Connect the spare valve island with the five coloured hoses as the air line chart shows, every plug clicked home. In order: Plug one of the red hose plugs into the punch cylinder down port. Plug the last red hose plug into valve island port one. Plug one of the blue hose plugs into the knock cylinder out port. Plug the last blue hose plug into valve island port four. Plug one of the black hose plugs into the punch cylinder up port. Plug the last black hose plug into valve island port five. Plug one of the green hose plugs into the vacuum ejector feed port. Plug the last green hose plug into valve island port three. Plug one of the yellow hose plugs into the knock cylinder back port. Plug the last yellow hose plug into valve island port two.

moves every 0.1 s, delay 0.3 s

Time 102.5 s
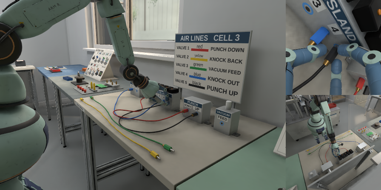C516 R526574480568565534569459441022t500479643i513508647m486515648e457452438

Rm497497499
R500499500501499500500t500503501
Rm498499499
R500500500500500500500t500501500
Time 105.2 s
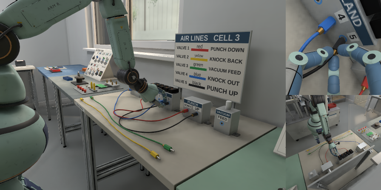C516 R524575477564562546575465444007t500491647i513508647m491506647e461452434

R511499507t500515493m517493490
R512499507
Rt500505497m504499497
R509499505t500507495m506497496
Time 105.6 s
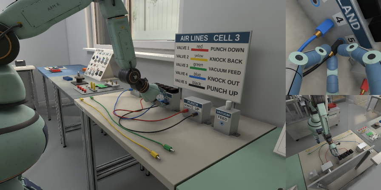C516 R525575478563563546575465444010t500487649i513508647m489504649e461453434

Rt500510494m508495495
Rt500513493m512494494
R507499504t500517493m515493493
R504499502t500519492m517492492
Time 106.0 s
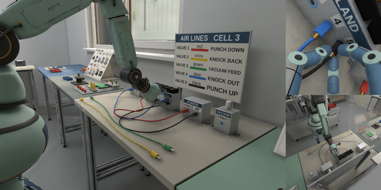C516 R526575478563563546575465444010t500488648i513508647m489506648e461453434

R501499500
R499499498
R497499496
R497499497
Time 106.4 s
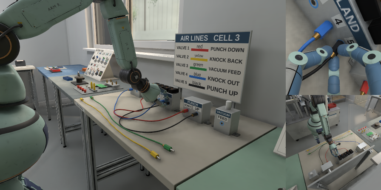C516 R525575478563562546575465444009t500491647i513508647m491507648e461453434

hold
hold
Rt500492500i499499499m496498498
R498499497t500485499i503501499m490501497
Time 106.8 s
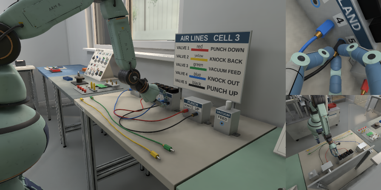C516 R525575478564562546575464444008t500493647i513508647m492510648e461453434

R496499496t500484499i504501499m489501497
R496498496i503502500m491501499
R496495497t500499500i502501500m497500500
R495492496500501500500m500499501
R492487491500505500500t500504501
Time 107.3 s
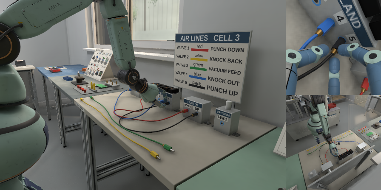C516 R524575477564562546575464444019t500481646i515509646m486509646e461453434

R491482485500509500500m501500501
R492485477499514500500
R494491471499517500500
R495495467499518500500
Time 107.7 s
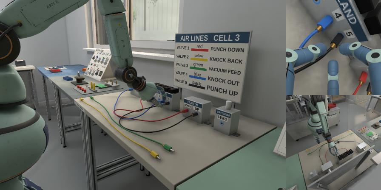C516 R522571474565561544573464441023t500480646i517510646m483509646e459449433

R497498466499519500500
R497499466499520500500
R497500467499519500500
R497500466499519500500
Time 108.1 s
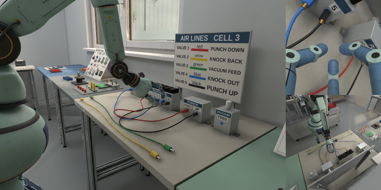C516 R519566462574562528558464427022t500481647i517510646m483510647e454443432

R498500466499519500500
R498500467498519500500
R498501466498519500500
R498501466499519500500
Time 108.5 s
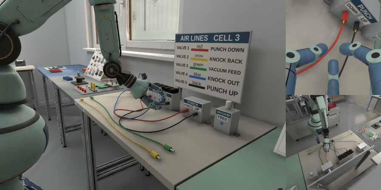C516 R518566446578562506535464414022t500481647i517510646m483510647e453441432

R498501466499519500500
R499501466499519500500
R499503467499519500500
R498505467499520500500
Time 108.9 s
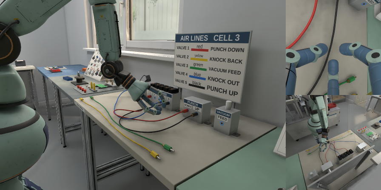C516 R517566431576562483510463408022t500481647i517510646m483510647e453441431

R498507467499519500500
R498511468499519500500
R498514472499519500500
R497515477499519500500
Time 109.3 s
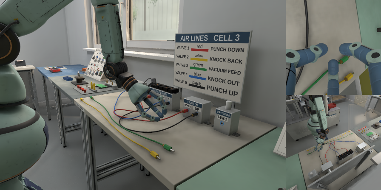C516 R516567416569562462484462409022t500481647i517510646m483510647e456443429

R498512484499517500500
R499506492499510500500
R500502497
R500500500500501500500
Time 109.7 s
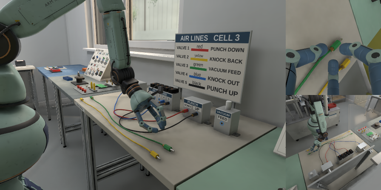C516 R514573403555562444459461417022t500481647i517510646m483510647e461449429

hold
hold
R504502492500499500500
R508503485500498500500
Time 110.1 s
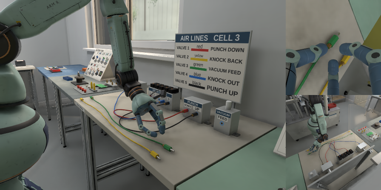C516 R514574400549561438451461422022t500481647i517510646m483510647e463451429

R510505482500498500500
R510506483500498500500
R508509487500497500500
R505511491
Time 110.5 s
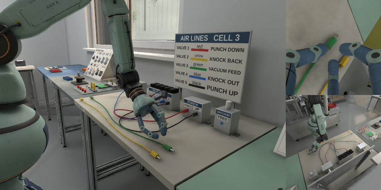C516 R516575397550561439452461421022t500481647i517510646m483510647e464452427

R503511495500499500500
R502509498
hold
hold
